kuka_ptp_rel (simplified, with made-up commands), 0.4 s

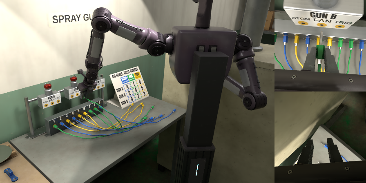R joints -35 12 -11 138 2 -74 110, 354 -172 215, 45 6 -89, -89 12 -44, 28. L joints 25 120 -87 110 -6 -11 132, 248 649 226, 35 35 -87, 71 -71 1, 16. Torso joints 903. Base. Camera -1105 417 846, 91 -8 -40, -7 -100 3

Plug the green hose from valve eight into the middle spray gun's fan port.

R: PTP_REL {A1 0.04, A2 0.06, A3 -0.05, A4 -0.01, A5 0.03, A6 -0.02, A7 0.04}
L: PTP_REL {A1 0.06, A2 -0.40, A3 0.62, A4 -1.08, A5 -0.67, A6 0.70, A7 0.11}
L: GRIP(0.4)
